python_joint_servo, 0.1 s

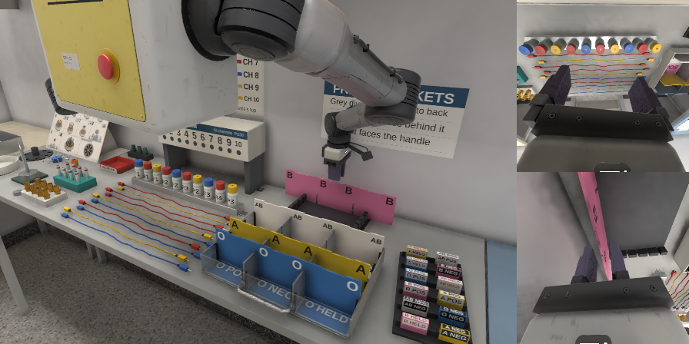R joints 64 18 -97 62 71 -64 -42, 594 -114 140, 6 0 -100, -100 -5 -6, 24. L joints 10 56 -14 122 61 -102 32, 393 369 310, 6 -6 -100, -6 -100 5, 94. Torso joints 607. Base. Camera -354 -528 609, 72 56 -41, 61 -79 -1
right.servo_j([1.124, 0.306, -1.694, 1.081, 1.243, -1.114, -0.739])
right.gripper.move(0.024)
left.servo_j([0.179, 0.970, -0.238, 2.133, 1.061, -1.776, 0.558])
left.gripper.move(0.094)
torso.move(0.607)
base.move(0.000, 0.000, 0.000)

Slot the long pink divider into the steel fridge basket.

right.servo_j([1.087, 0.270, -1.691, 0.992, 1.240, -1.078, -0.783])
